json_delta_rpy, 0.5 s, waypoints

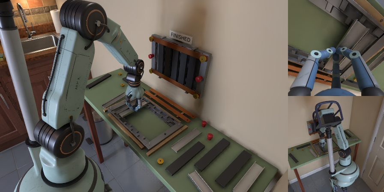R 364 117 41, -3 0 -100, 0 100 0, 0, tips 0 -9 147, 6 4 146, -6 4 146. Base. Camera -67 -503 677, 50 63 -59, 78 -63 -2

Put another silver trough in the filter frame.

{"arm": {"position": {"x": 1.2, "y": 0.0, "z": -8.3}, "rotation": {"roll": -0.2, "pitch": 0.3, "yaw": 0.0}, "thumb": {"thumb_x": 0.0, "thumb_y": 12.4, "thumb_z": -6.5}, "index": {"index_x": -9.2, "index_y": -9.5, "index_z": -7.0}, "middle": {"middle_x": 8.0, "middle_y": -10.0, "middle_z": -7.0}}, "base": {"forward": -0.2, "left": 0.2, "turn_left": 0.0}}
